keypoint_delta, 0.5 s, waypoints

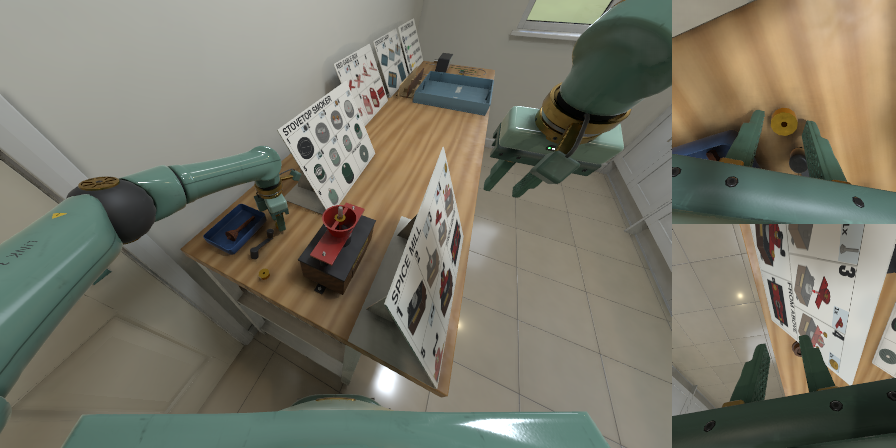R 276 237 286, 10 96 26, -93 0 38, 32. L -176 520 455, -1 100 -1, 50 -1 -86, 42. Base. Head 0 49. Camera 1408, 0 76 65, 100 0 0

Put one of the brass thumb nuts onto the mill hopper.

R500500500 L500510499501500501501500501 B500500500 E501500
